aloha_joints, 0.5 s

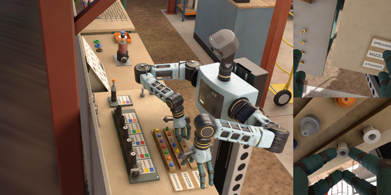R joints 83 33 -92 133 -88 73 59, 242 3 925, -22 26 -94, -77 -64 0, 13, tips 19 -14 130, 19 16 130, -19 6 127, -19 -6 127. L joints 134 65 -115 86 -73 106 -70, 462 401 1126, 0 0 -100, 0 -100 0, 112, tips 19 66 131, 19 -66 131, -19 -66 131, -19 66 131. Torso joints 677. Base. Camera 1113 1166 2076, -40 -74 -54, -89 45 5
[2.345, 1.132, -2.015, 1.509, -1.275, 1.856, -1.222, 1.00, 0.019, 0.066, 0.131, 0.019, -0.066, 0.131, -0.019, -0.066, 0.131, -0.019, 0.066, 0.131, 1.456, 0.571, -1.600, 2.320, -1.527, 1.267, 1.029, 0.12, 0.019, -0.014, 0.130, 0.019, 0.016, 0.130, -0.019, 0.006, 0.127, -0.019, -0.006, 0.127, 0.677, 0.000, 0.000, 0.000]

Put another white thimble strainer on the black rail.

[2.345, 1.131, -2.015, 1.509, -1.275, 1.856, -1.221, 1.00, 0.019, 0.066, 0.131, 0.019, -0.066, 0.131, -0.019, -0.066, 0.131, -0.019, 0.066, 0.131, 1.533, 0.673, -1.460, 2.295, -1.325, 1.376, 0.916, 0.00, 0.019, -0.002, 0.125, 0.019, -0.003, 0.122, -0.019, -0.003, 0.122, -0.019, 0.003, 0.122, 0.677, 0.000, 0.000, 0.000]
